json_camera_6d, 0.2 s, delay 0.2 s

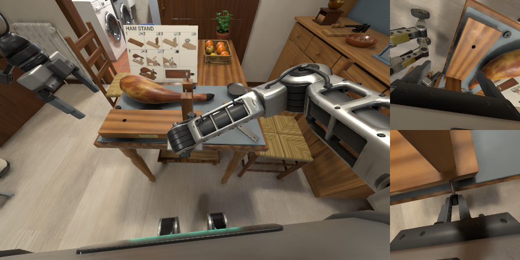R -29 64 530, 1 20 98, 100 1 -2, 16. L -331 -90 408, 34 54 77, -9 -79 60, 110. Base. Head -5 53. Camera 1268, 0 -60 -80
{"right": {"position": [-0.029, 0.064, 0.530], "rotation": [0.016, -0.980, 0.200, 1.000, 0.013, -0.016], "gripper": 0.016}, "left": {"position": [-0.331, -0.090, 0.408], "rotation": [-0.935, 0.277, 0.222, -0.092, -0.793, 0.602], "gripper": 0.110}, "base": [0.000, 0.000, 0.000], "head": [-0.089, 0.925]}

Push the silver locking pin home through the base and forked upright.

{"right": {"position": [-0.029, 0.040, 0.549], "rotation": [0.016, -0.980, 0.198, 1.000, 0.013, -0.016], "gripper": 0.000}, "left": {"position": [-0.331, -0.090, 0.408], "rotation": [-0.935, 0.277, 0.222, -0.093, -0.793, 0.602], "gripper": 0.110}, "base": [0.000, 0.000, 0.000], "head": [-0.088, 0.925]}
